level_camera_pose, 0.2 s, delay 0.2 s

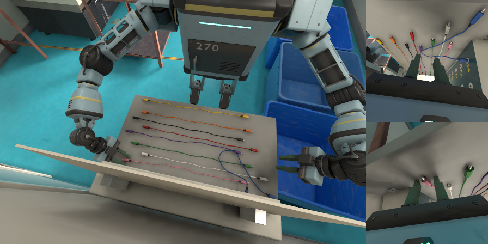R -291 749 176, 53 82 -22, 39 0 92, 30. L 344 631 131, -52 82 24, -42 0 -91, 30. Base. Camera 765, -3 90 44, 100 3 0
R427687294553582478539500592030 L586658283448582524458500409030 B500500500

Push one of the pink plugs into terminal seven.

R427688294553582477540500592000
